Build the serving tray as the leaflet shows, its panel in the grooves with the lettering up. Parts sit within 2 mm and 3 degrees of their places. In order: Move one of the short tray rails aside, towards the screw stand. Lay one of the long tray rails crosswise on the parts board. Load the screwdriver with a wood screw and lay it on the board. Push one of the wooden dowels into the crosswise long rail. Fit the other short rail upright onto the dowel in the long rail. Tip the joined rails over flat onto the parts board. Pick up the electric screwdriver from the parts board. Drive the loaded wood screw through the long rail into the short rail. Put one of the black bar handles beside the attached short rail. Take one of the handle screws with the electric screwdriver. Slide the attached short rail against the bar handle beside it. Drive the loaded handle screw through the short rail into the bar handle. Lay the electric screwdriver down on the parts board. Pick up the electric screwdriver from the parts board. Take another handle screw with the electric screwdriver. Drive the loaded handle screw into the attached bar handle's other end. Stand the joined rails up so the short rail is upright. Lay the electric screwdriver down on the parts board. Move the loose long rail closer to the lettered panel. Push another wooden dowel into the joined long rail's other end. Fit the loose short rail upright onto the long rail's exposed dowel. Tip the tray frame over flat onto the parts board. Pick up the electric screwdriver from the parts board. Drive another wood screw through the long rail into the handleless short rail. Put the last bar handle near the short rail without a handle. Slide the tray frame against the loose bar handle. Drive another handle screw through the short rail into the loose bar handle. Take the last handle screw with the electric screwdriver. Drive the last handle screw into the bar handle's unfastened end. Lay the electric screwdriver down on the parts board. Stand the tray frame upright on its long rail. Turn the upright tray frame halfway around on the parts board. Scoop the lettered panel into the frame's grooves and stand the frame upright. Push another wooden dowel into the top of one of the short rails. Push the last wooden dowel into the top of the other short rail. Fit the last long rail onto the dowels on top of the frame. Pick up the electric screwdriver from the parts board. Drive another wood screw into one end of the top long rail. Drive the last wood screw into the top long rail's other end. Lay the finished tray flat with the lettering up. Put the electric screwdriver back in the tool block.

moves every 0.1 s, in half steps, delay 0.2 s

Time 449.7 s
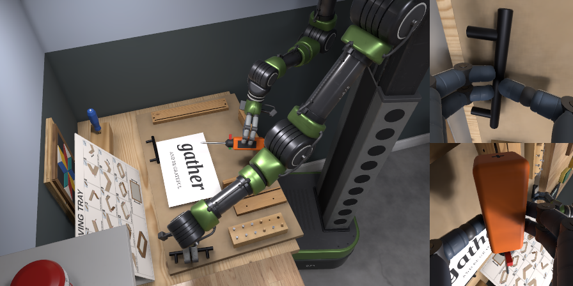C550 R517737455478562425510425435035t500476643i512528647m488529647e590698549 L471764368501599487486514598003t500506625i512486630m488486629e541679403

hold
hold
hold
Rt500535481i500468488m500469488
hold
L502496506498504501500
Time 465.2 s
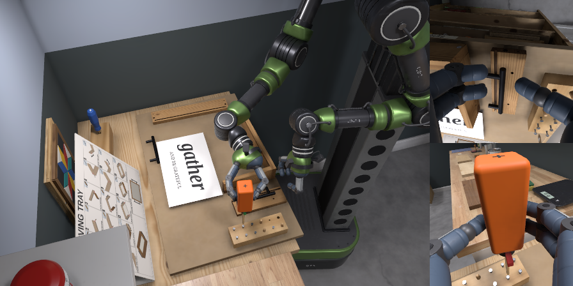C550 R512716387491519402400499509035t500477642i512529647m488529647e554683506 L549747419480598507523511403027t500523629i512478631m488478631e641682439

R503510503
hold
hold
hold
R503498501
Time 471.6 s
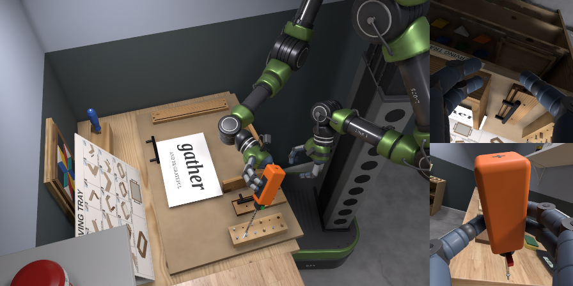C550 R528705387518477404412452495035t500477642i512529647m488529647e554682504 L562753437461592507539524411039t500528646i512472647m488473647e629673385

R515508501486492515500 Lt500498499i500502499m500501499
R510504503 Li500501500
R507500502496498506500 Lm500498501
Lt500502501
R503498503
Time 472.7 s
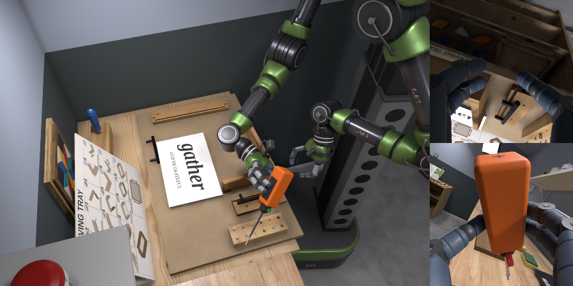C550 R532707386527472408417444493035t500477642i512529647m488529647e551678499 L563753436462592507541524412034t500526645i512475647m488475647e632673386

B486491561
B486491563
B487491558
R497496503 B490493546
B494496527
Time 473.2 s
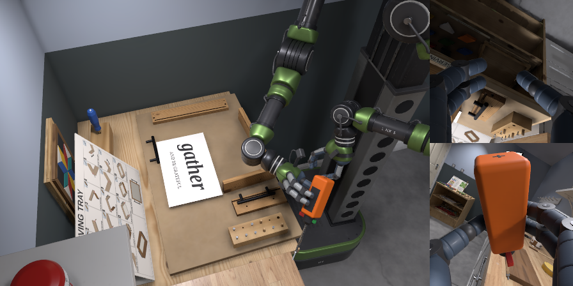C550 R563707377545472415421444477035t500477642i512529647m488529647e557678492 L583753433461592499558524422034t500526645i512475647m488475647e659673397

hold
hold
hold
hold
L503498503498500501500
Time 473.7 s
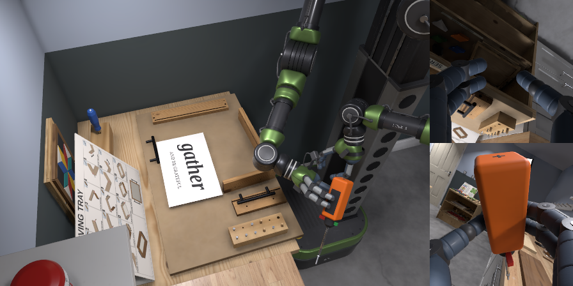C550 R568707376549472417422444473035t500477642i512529647m488529647e558678491 L586753433461592497561524425034t500526645i512475647m488475647e665673401

L504498505
hold
hold
hold
hold
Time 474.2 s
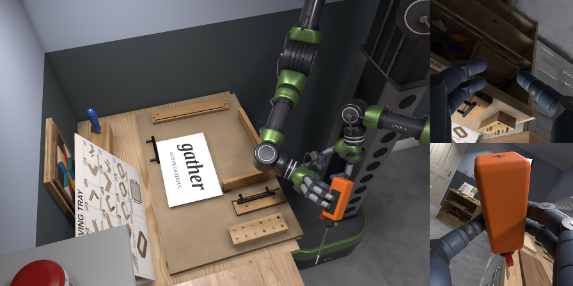C550 R569707376549472417422444473035t500477642i512529647m488529647e558678491 L586753433461592496561523425034t500526645i512475647m488475647e664673400

hold
hold
R495502517496496508500 L493496505501492504500
R486508533495492515500 L481494507504484505500
R472516552489486523500 L465492510508474510500
R464522566487482530500 L457490511510466511500
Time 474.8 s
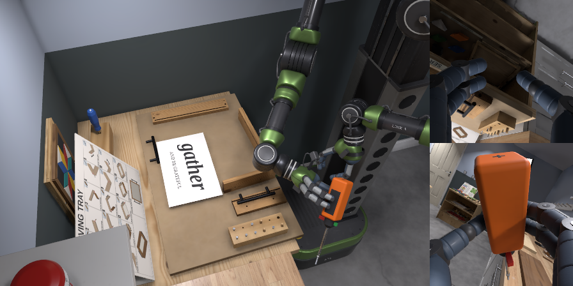C550 R568708378551472419424441472035t500477642i512529647m488529647e558679491 L585753433460591496564525427034t500526645i512475647m488475647e665673402

R459524574485480535500 L453488510512460515500
R458526579484478540500 L455486510514456514500
R459528581484476540500 L458486508516456515500
R459528581483476542500 L464486506515456514500
R461526580485476541500 L472486506515456514500
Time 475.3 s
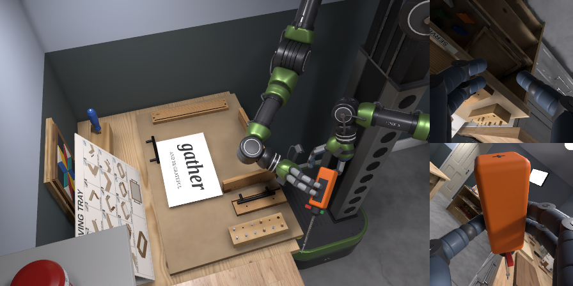C550 R561713391566478428442424470035t500477642i512529647m488529647e553680496 L576751434454588492577535446034t500526645i512475647m488475647e666678415

R463524581485476541500 L480486505517456513500
R467524580484474540500 L491486503517454513500
R469524579484474540500 L497486503519454510500
R470522577484474540500 L505486502518454508500
R472520576484474540500 L511486500518456508500
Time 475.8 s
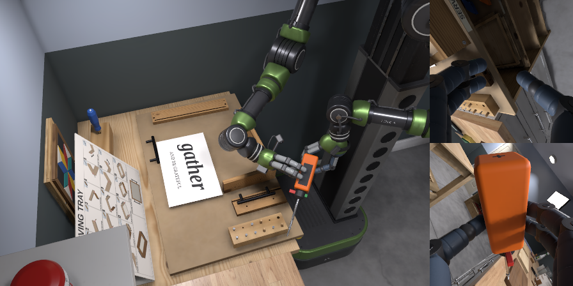C550 R552720409583494444475407472035t500477642i512529647m488529647e551683502 L571748435449585486585549481034t500526645i512475647m488475647e667679422

R474520575486474539500 L516488498517456507500
R478518574486472539500 L520488497517456507500
R479518573487472541500 L520488497519454506500
R479516573486472539500 L522488496518454504500
R481516573486472539500 L518488496518454504500
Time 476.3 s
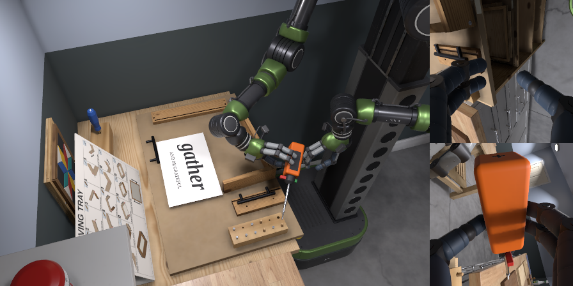C550 R547724423590512459503402479035t500477642i512529647m488529647e552686509 L574746434450584481584553512034t500526645i512475647m488475647e671676428

R482514570488472538500 L514490497518454502500
R483514572488470538500 L509492497517454500500
R482512570488470538500 L503494497519454500500
R483512572488470538500 L494494496518454498500
R481510571488472538500 L486494496518456498500
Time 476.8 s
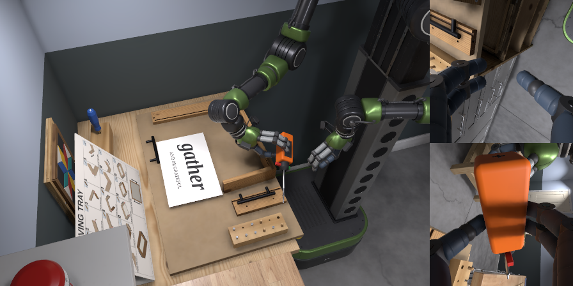C550 R543728438591534475533406492035t500477642i512529647m488529647e556690516 L577744432455586476574550545034t500526645i512475647m488475647e674675440

R478510574488472538500 L478494499518456496500
R474508575488474538500 L472496499518454496500
R470508577489474540500 L464498500517454494500
R466508578487476541500 L453498500517454494500
R459508581488476543500 L445498501517454494500
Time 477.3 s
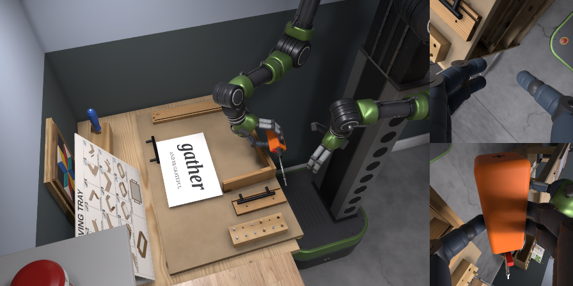C550 R538732453582557488558419508035t500477642i512529647m488529647e562694524 L573743432466590475555541573034t500526645i512475647m488475647e666680448

R451508583489478542500 L439498501517454494500
R444506586490480544500 L433498503517454494500
R436506589490482544500 L427500503516456492500
R430508591491484546500 L420500503516456492500
R425508593493488547500 L414502503516454492500
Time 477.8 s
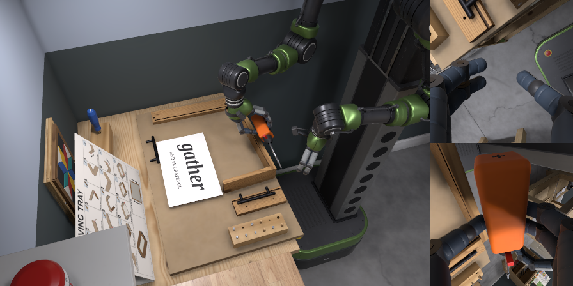C550 R527734470562578495577441525035t500477642i512529647m488529647e570697535 L561743432478595477529529591034t500526645i512475647m488475647e651689447

R422508591495490546500 L412502504516454492500
R426506584496490542500 L408502505516454490500
R438504569498492535500 L406500506516454490500
R452504551497494527500 L402500505514454491500
R471502532 L404502505512456492500
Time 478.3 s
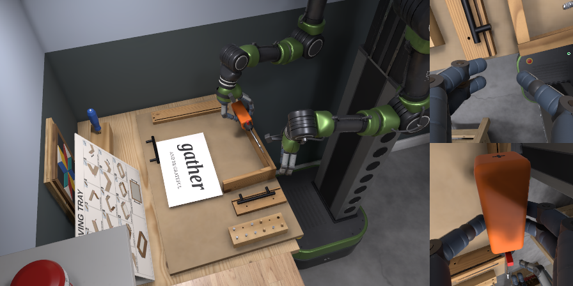C550 R510736489533594495589471535035t500477642i512529647m488529647e578698542 L541744432493598483496516599034t500526645i512475647m488475647e630696442

R486500515499500509500 L410502504513460493500
L427502505511468494500
R503498501501500502500 L446500504507476495500
L469498503504486499500
L488498502502492499500
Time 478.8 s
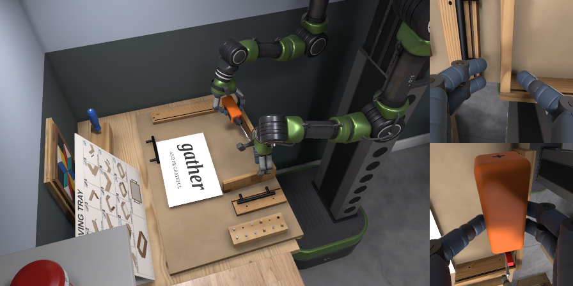C550 R505737493526596494590478536035t500477642i512529647m488529647e580698544 L524745433502600491471510595034t500526645i512475647m488475647e612698438

L498498501
hold
hold
hold
hold
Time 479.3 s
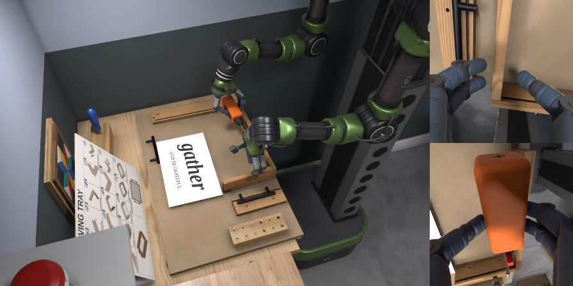C550 R506737493526596495590478536035t500477642i512529647m488529647e581698544 L522744433503600492468509594034t500526645i512475647m488475647e610698438

hold
R502498499 L502500499
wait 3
L503516497t500497500i500503500m500503500
L502534495t500492498i500506498m500506498
L504550494501500502500t500497500i500502500m500502500
R502496499 L504554494t500491497i500508498m500508498
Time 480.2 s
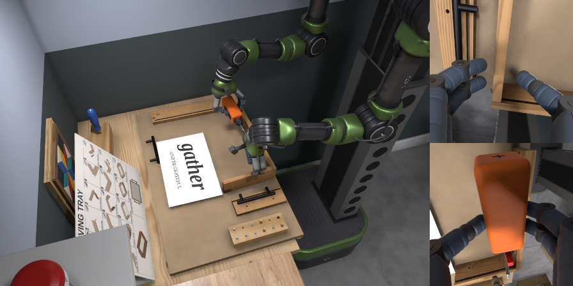C550 R506737493526596495590478536035t500477642i512529647m488529647e580698544 L522747433503600492468509594029t500524645i512477646m488477646e610698438

L505550496t500502501i500499501m500499501
L503540497
L504526499
hold
hold
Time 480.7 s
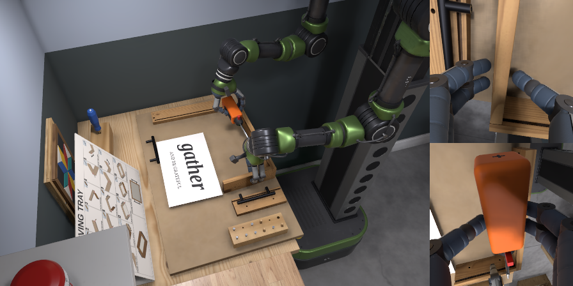C550 R506737492526596495590478536035t500477642i512529647m488529647e580698544 L522756432503600492468508594027t500522645i512479647m488479647e611698438

hold
hold
Lt500495500i500505500m500505500
hold
Lt500495500i500505500m500505500
Lt500495500i500505500m500505500
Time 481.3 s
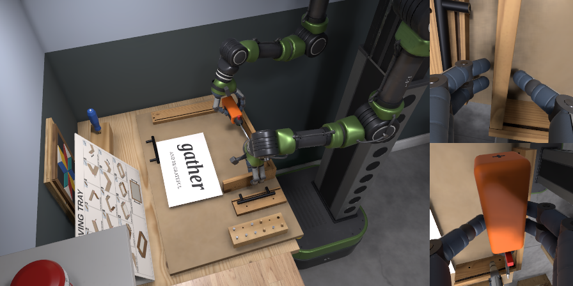C550 R506737492526596495590478536035t500477642i512529647m488529647e580698544 L523757432502600492468508594022t500520645i512481647m488481647e611698438

Lt500495500i500505500m500505500
Lt500495500i500505500m500505500
Lt500501500i500501500m500502500
Lt500486493i500511495m500511495
Lt500473484i500522489m500522489
Lt500464476i500530484m500529484
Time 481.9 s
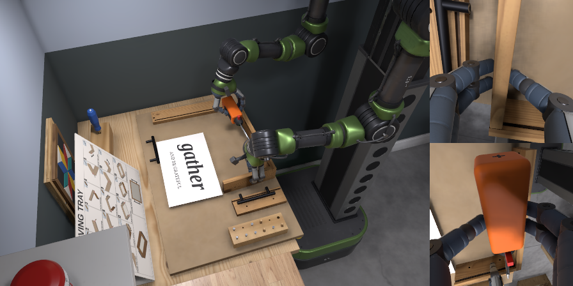C550 R506737493526596495590478536035t500477642i512529647m488529647e580698544 L523757432502600492468508594014t500516646i512486647m488486647e611698438

hold
Lt500467479
hold
hold
L507498491500502500500
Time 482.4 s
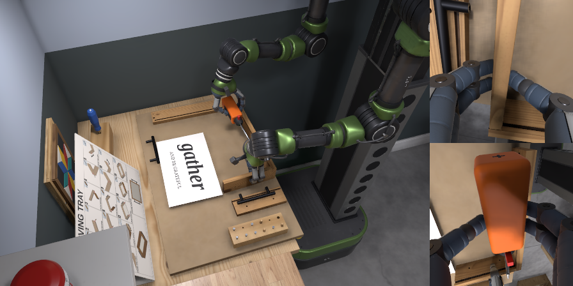C550 R506737493526596495590478536035t500477642i512529647m488529647e580698544 L523757432502600492468509594009t500513644i512487646m488487646e611698438

L512498481500504500500
L518498472
L519498470500506500500
L520498472500506500500
L517498475500506500500
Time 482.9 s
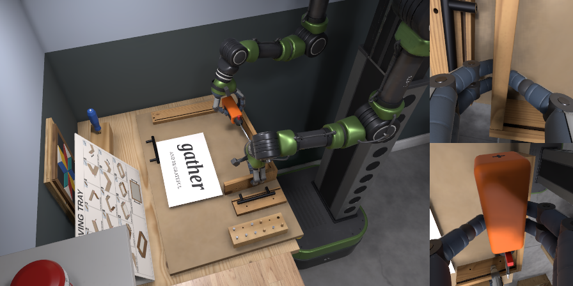C550 R506737493526596495590477536035t500477642i512529647m488529647e580698544 L524757429502600492469509595009t500513644i512487646m488487646e612698438

L513498483
hold
hold
hold
hold
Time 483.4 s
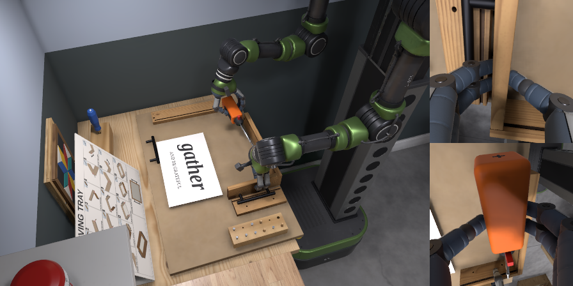C550 R506737492526596495590477536035t500477642i512529647m488529647e580698544 L527757425502600492471509595009t500513644i512487646m488487646e613698438

L505498496
Rt500533483 L506498492
hold
hold
L504498499
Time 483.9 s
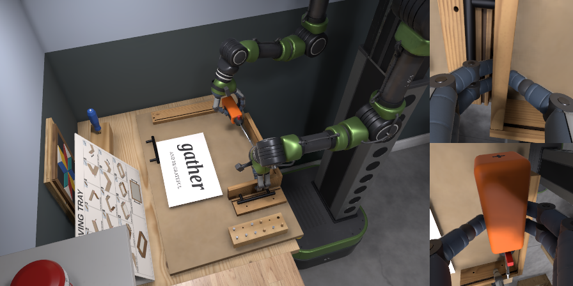C550 R506737493526596495590477536035t500477642i512529647m488529647e580698544 L527757424502600491472509595009t500513644i512487646m488487646e613698438

hold
hold
hold
Lt500473485i500524488m500523488
Lt500489495i500510496m500509496
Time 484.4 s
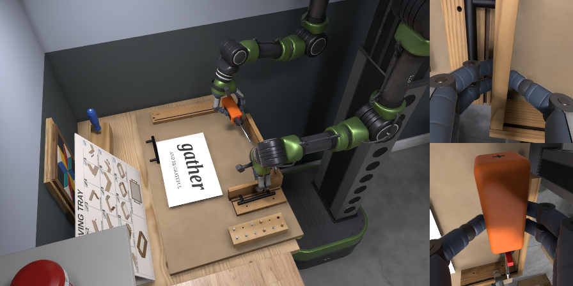C550 R506737493526596495590477536035t500477642i512529647m488529647e580698544 L527757423502600491472509595009t500513644i512487646m488487646e613698439

Lt500501500i500499500m500499500
Lt500502500i500498500m500498500
Lt500503500i500497500m500497500
Lt500503500i500496500m500496500
Lt500512500i500488500m500488500
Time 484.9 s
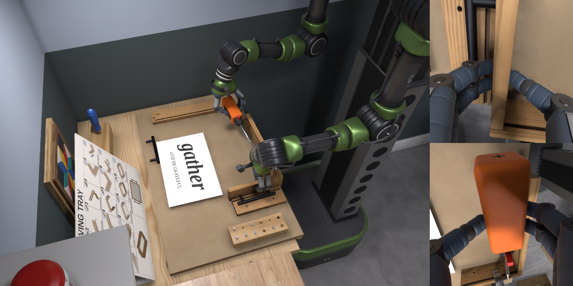C550 R506737492526596495590477536035t500477642i512529647m488529647e580698544 L527757423502600492472509596014t500516644i512485646m488485646e613698438

Lt500520501i500481500m500480500
Lt500520501i500480500m500480500
hold
Lm500493500
hold
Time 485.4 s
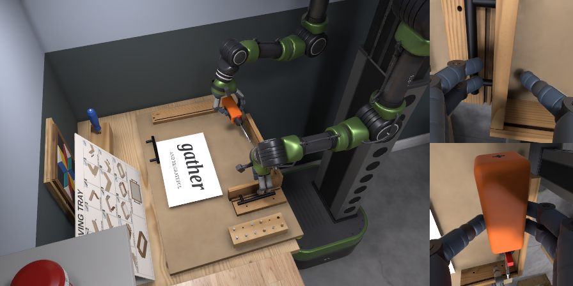C550 R506737492526596495590477536035t500477642i512529647m488529647e580698544 L527757423502600492472509596057t500538645i512464647m488464646e613698438

hold
hold
L504498492505498502500
L507498483510498503500t500502500i500499500m500498500
L508500476512496504500
L508504474512498504500
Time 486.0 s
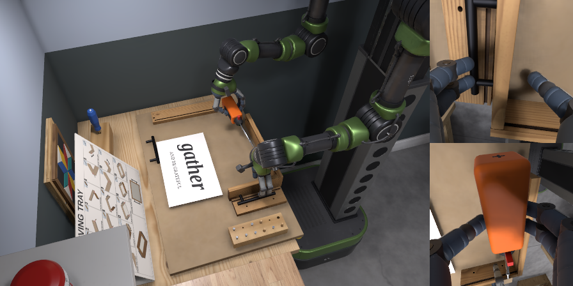C550 R506737493526596495590478536035t500477642i512529647m488529647e580698544 L527757422502600494471506596061t500540645i512461646m488461646e613698439

L506512481510498503500i500499500
L505520490
L503518497
hold
hold
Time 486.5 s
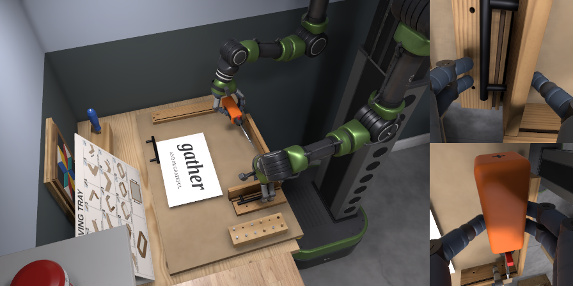C550 R506737492526596495590477536035t500477642i512529647m488529647e580698544 L528760419500600500470500595064t500541645i512460646m488460646e612698438

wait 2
Lt500492500i500508500m500508500
Lt500488500i500512500m500512500
Lt500488500i500512500m500512500
Lt500496500i500503500m500503500
Lt500489497i500508498m500508498
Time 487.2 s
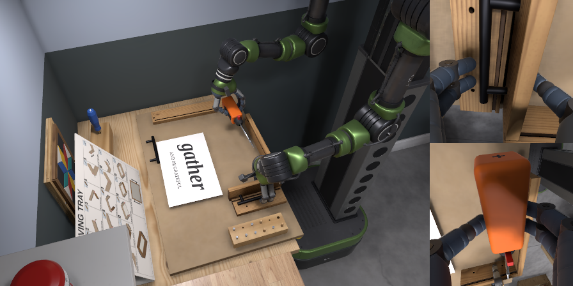C550 R506737492526596495590477536035t500477642i512529647m488529647e580698544 L528760419500600500470500595049t500534645i512468647m488467647e612698438

Lt500478493i500516496m500516496
Lt500471489i500523494m500522494
Li500522494m500522494
Lt500471489i500525493m500524493
hold
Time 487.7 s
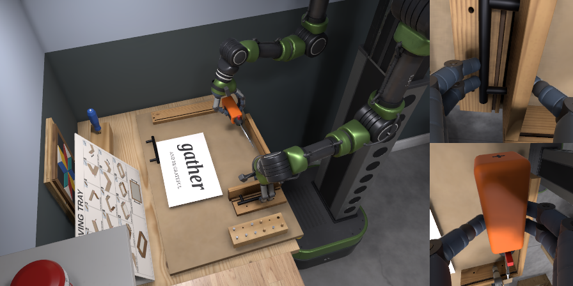C550 R506737493526596495590477536035t500477642i512529647m488529647e580698544 L528760419500600500470500595045t500531645i512469646m488469646e612698438

hold
hold
hold
hold
hold
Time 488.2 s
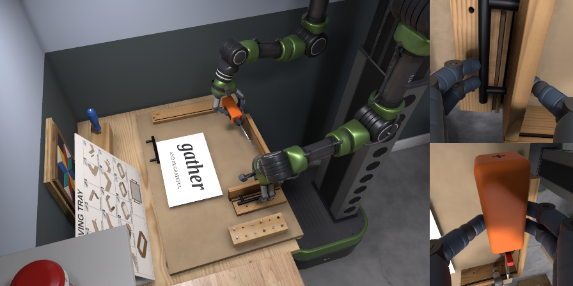C550 R506737493526596495590477536035t500477642i512529647m488529647e580698544 L528760419500600499470501595045t500531645i512469646m488469646e612698438

hold
hold
hold
hold
hold
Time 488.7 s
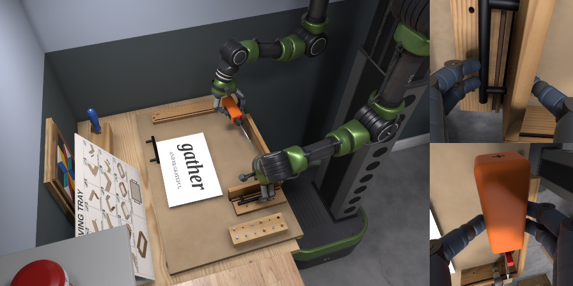C550 R506737493526596495590477536035t500477642i512529647m488529647e580698544 L528760419500600499470501595045t500531645i512469646m488469646e612698438

hold
hold
hold
hold
hold
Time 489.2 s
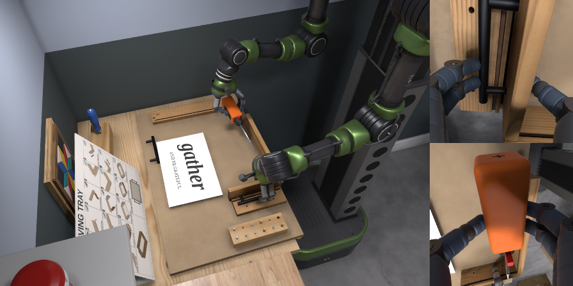C550 R506737493526596495590477536035t500477642i512529647m488529647e580698544 L528760419500600499470501595045t500531645i512469646m488469646e612698438

hold
hold
hold
Lm500524493
hold
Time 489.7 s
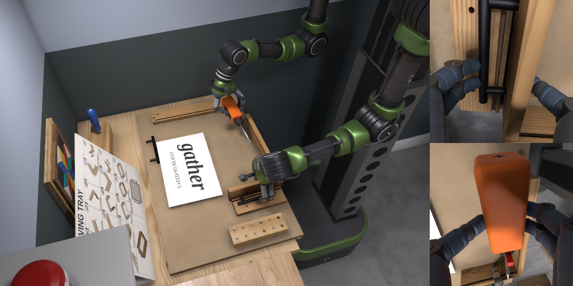C550 R506737493526596495590477536035t500477642i512529647m488529647e580698544 L528760419500600499470501595045t500531645i512469646m488469646e612698438

hold
hold
hold
Lt500471490
hold
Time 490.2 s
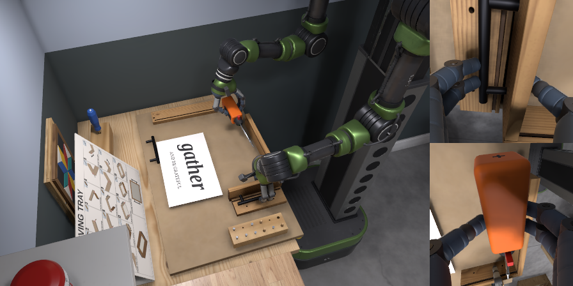C550 R506737493526596495590477536035t500477642i512529647m488529647e580698544 L528760419500600499470501595045t500531645i512469646m488469646e612698438

hold
hold
hold
hold
hold
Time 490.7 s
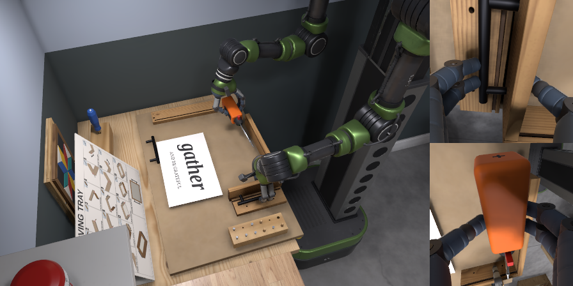C550 R506737493526596495590477536035t500477642i512529647m488529647e580698544 L528760419500600499470501595045t500531645i512469646m488469646e612698438

hold
hold
hold
hold
hold
